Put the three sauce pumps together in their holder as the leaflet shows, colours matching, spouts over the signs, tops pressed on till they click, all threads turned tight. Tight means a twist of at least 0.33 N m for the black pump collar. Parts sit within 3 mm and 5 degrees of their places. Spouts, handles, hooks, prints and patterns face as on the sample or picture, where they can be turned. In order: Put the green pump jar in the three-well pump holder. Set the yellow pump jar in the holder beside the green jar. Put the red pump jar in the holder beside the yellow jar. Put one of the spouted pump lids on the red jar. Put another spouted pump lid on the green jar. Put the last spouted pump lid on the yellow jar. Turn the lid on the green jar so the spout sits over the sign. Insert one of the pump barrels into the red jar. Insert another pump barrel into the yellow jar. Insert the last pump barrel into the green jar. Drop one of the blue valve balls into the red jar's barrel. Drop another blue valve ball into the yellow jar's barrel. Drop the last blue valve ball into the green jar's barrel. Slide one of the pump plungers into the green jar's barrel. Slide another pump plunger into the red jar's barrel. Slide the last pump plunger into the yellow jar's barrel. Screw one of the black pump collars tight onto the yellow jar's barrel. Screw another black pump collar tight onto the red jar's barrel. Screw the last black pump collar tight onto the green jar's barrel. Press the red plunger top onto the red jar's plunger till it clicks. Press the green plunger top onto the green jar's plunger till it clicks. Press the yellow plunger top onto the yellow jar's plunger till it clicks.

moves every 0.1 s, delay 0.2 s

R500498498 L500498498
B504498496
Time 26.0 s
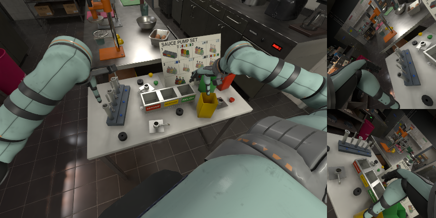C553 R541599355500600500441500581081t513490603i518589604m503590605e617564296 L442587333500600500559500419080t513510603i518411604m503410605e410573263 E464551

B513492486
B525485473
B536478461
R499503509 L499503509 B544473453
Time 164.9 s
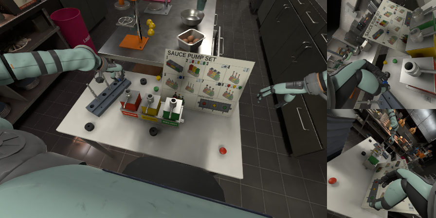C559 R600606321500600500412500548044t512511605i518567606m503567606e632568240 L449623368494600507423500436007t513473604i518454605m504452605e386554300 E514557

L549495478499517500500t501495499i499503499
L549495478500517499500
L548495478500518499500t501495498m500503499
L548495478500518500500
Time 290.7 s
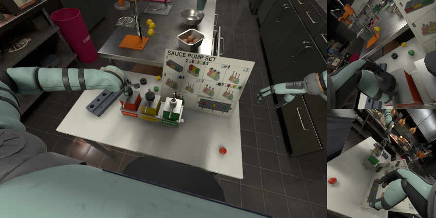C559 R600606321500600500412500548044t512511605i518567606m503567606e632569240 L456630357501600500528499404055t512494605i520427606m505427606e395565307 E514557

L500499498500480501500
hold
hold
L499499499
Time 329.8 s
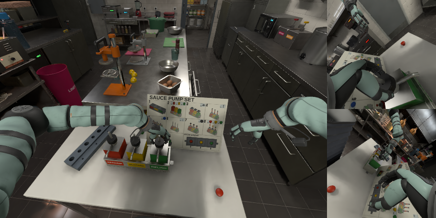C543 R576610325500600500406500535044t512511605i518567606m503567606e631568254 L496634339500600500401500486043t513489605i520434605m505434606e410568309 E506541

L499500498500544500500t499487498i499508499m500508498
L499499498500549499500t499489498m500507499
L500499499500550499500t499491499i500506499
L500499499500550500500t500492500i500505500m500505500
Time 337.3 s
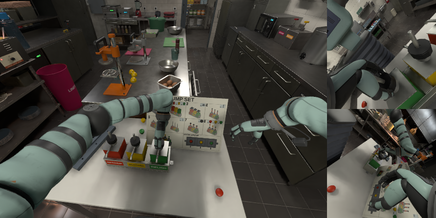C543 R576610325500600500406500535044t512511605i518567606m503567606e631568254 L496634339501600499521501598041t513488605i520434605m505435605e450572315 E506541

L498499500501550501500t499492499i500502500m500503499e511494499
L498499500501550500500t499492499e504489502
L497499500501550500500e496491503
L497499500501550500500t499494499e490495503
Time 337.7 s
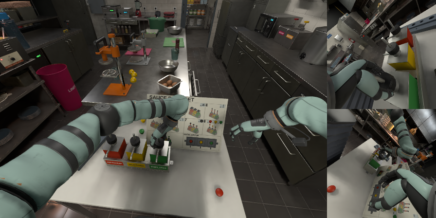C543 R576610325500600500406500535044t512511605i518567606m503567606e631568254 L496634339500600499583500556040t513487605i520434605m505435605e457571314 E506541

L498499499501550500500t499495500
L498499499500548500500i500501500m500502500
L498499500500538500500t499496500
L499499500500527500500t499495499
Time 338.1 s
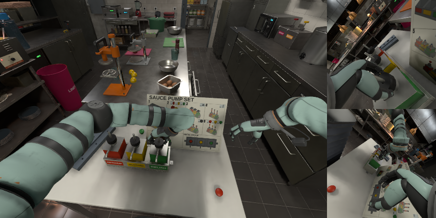C543 R576610325500600500406500535044t512511605i518567606m503567606e631568254 L495635339500600500598500482041t513488605i520434606m505435605e452569316 E506541

L499499499500515500500
hold
hold
hold
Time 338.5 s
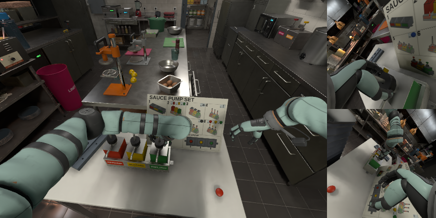C543 R576610325500600500406500535044t512511605i518567606m503567606e631568254 L496634339500600499586500450041t513488605i520434606m505435605e445576315 E506541

hold
hold
L498499499
hold
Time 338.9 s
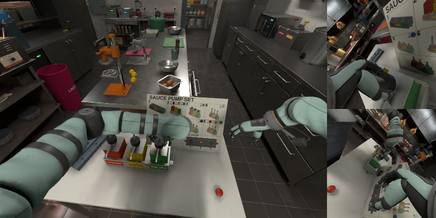C543 R576610325500600500406500535044t512511605i518567606m503567606e631568254 L496634339500600499587500450041t513488604i520433606m505435605e445576315 E506541

hold
hold
hold
hold
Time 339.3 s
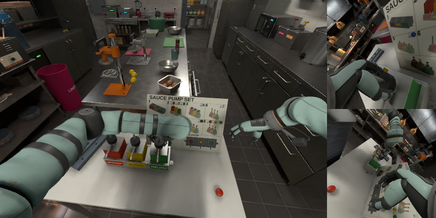C543 R576610325500600500406500535044t512511605i518567606m503567606e631568254 L496635339500600499587500450041t512488604i520433606m505435605e445576315 E506541

Lt499497500
L498498499t500499500i500501500m500501500
Lt500501500i500499500m500499500
L499497499500498500500t500501500i500498500m500498500
L499497499500489500500t500502500i500497500m500497500
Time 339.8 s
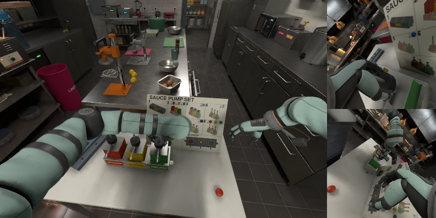C543 R576610325500600500406500535044t512511605i518567606m503567606e631568254 L495634339500600499587500450042t512488604i520434606m505434605e445576315 E506541

L499498499500477500500t500502500i500497500m500497500
L499499499500463500500t500505500i500495500m500494500
L499498499500453500500
L499498499500449500500
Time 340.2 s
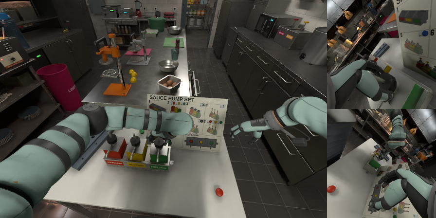C543 R576610325500600500406500535044t512511605i518567606m503567606e631568254 L495634339500600499597500474047t512491604i520430606m505431605e449572316 E506541

L499498499500448500500
L499498498501448500500
L499498498500449500500
L499498499500448499500
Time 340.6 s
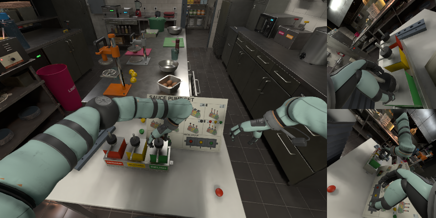C543 R576610325500600500406500535044t512511605i518567606m503567606e631568254 L495634339500600500586500550054t512494604i520427606m505427605e458565315 E506541

L499498499500448499500e480513501
L499499498500449500500e470523500
L497499498500448500500e461523499
L498499499500448500500
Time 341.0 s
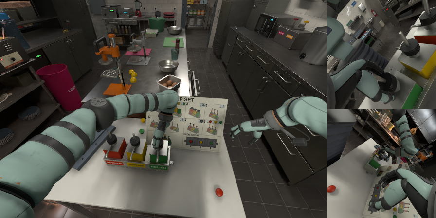C543 R576610325500600500406500535044t512511605i518567606m503567606e631568254 L496634339500600500524500597054t512494604i520427606m505427605e455567316 E506541

L498499499500448500500
L499499499500448499500
L499498499500448499500
L499498499500448500500
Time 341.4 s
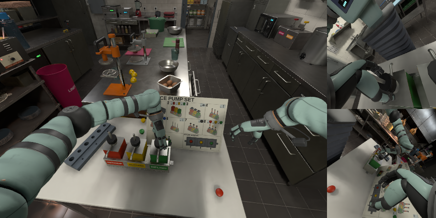C543 R576610325500600500406500535044t512511605i518567606m503567606e631568254 L496634339499600500446500584054t512494604i520427606m505427605e436574315 E506541

L499499499501448500500e459493489
L499500499501448500500
L499499499501448500500
L499498498501451499500e485485496
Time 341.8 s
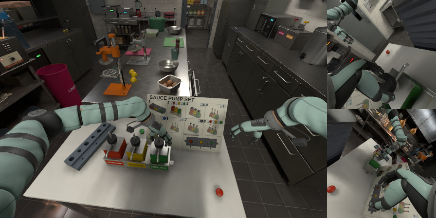C543 R576610325500600500406500535044t512511605i518567606m503567606e631568254 L496634340498600499402498519054t512494604i520427606m505427605e416573310 E506541

L500498496500455499500e489508492
L500499497500453499500e497525492
L499499500501449500500
L499498501502447500500
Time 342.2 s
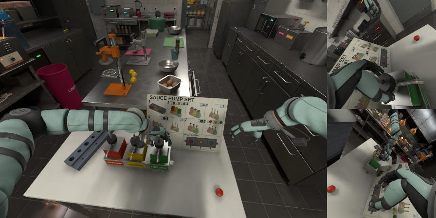C543 R576610325500600500406500535044t512511605i518567606m503567606e631568254 L496634339499600498414498448054t512494604i520427606m505427605e408570308 E506541

L500498500501446500500
L500498499501447500500
L499499499501448501500
L499498499501455502500e538512506
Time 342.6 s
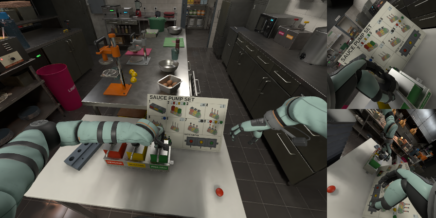C543 R576610325500600500406500535044t512511605i518567606m503567606e631568254 L496634340501600498479499402054t512494604i520427606m505427605e415580307 E506541

L499498498500466502500
L499498498500480501500
hold
L499499499500499501500
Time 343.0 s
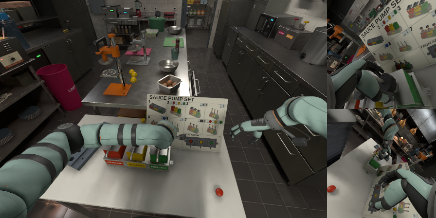C543 R576610325500600500406500535044t512511605i518567606m503567606e631568254 L496634340501600499538499407054t512494604i520427606m505427605e428586309 E506541

hold
Lt500498500m500501500
L499499499t500494500i500504500m500505500
L499500499
Lt500495500i500504500m500505500
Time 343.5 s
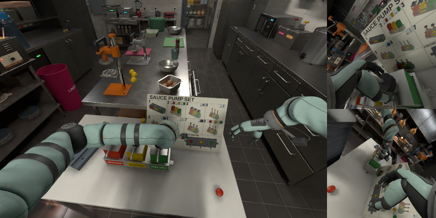C543 R576610325500600500406500535044t512511605i518567606m503567606e631568254 L496634340500600500541500409054t512494604i520427606m505427605e431586309 E506541

Lt500497500i500504500m500504500
Li500501500m500501500
Lt501494499i500502499m500502499
L499499499500508500500t501488499i500504500m500505499
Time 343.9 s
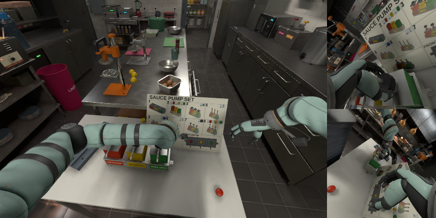C543 R576610325500600500406500535044t512511605i518567606m503567606e631568254 L496634340500600500540500409043t512489605i520432606m505433606e431586309 E506541

L499499499500519500500t501487498i500505499
L498499499500532499500t500487498i500507499m500508498
L498499499500545499500t499489498e463487495
L499499499500552499500t499491499i500505500m500506499
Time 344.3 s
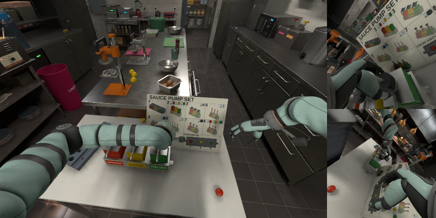C543 R576610325500600500406500535044t512511605i518567606m503567606e631568254 L496634340500600499521499402040t514486604i520433605m505433605e427586309 E506541

L499499499500553499500t499493499i499503500m501505499
L499500499500553500500t499493499m501504500
L499500498499553500500t499495500i500502500m500503500
L499500498499551499500t499496500m500503500
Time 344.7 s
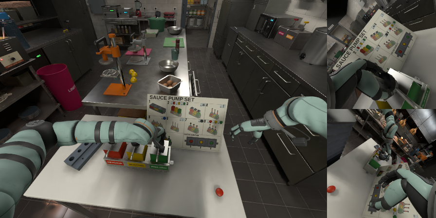C543 R576610325500600500406500535044t512511605i518567606m503567606e631568254 L496635340499600499447499415040t514486604i520434605m505434605e413580307 E506541

L499500500499548499500i500502500
L499499501500547499500
L499499500500549499500i500501500
L499499499499552499500t498496500m500503500
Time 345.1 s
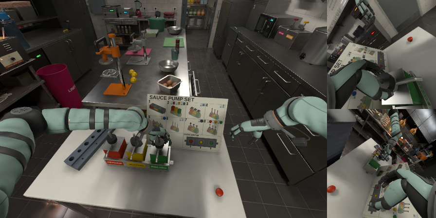C543 R576610325500600500406500535044t512511605i518567606m503567606e631568254 L496635339498600500403498476040t513487605i520434605m505434605e409569308 E506541

L499499498499553499500
L500498498499554499500t498497500
L500498498499553500500m500502500
L500499498500553500500t499498499
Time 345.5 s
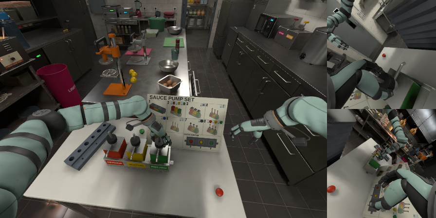C543 R576610325500600500406500535044t512511605i518567606m503567606e631568254 L496635339500600500414500552041t513487605i520433605m505433606e419574311 E506541

L500499498500553500500i499500500
L499498498500553501500
L499498498501553501500t500495500i500501500m501503499e548492501
L499499498501553501500t500492500i500503500m500504499
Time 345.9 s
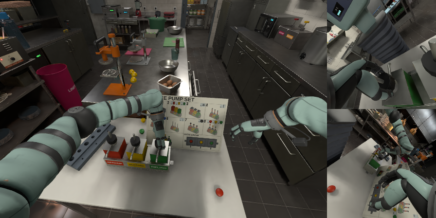C543 R576610325500600500406500535044t512511605i518567606m503567606e631568254 L496635339501600499478501598041t512488604i520434605m505434606e439574315 E506541

L498498498500553501500t500491499
L498498499500553501500t499492499
L499498499501553500500t499494499i500501500m500502499e511494500
L499498499501553500500t498496500e502489502
